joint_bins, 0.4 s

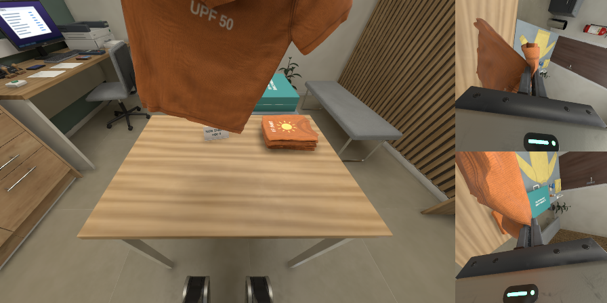R joints 119 32 -63 94 -104 105 -31, 482 -137 507, 74 4 -67, 67 -4 74, 3. L joints 151 36 -107 92 -80 82 -35, 483 170 519, 74 2 -67, 67 2 74, 5. Torso joints 378. Base. Head 0 46. Camera 121 0 452, 70 0 -72, 0 -100 0

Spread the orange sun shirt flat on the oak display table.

138 126 121 120 131 129 119 0 127 131 129 129 128 126 124 0 128 128 128 128 128 128
